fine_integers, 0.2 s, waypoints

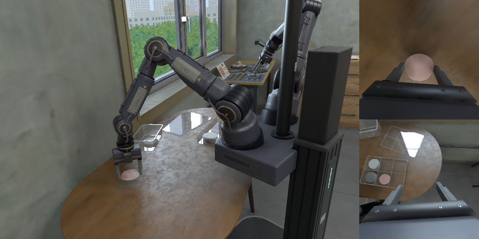R 398 -473 1064, 43 27 -86, 53 -84 0, 88. L 386 475 801, 0 0 -100, -42 -91 0, 78. Base. Camera -460 919 1398, 70 -61 -37, -68 -73 -6
39801,-47275,106418,-27817,-8076,-7676,8848,38560,47478,80101,-30632,6785,-53,7818,0,0,0

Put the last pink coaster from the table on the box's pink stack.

39803,-47288,106406,-27804,-8072,-7684,8848,38194,42146,80604,-30669,6799,-55,7790,-21,-6,0
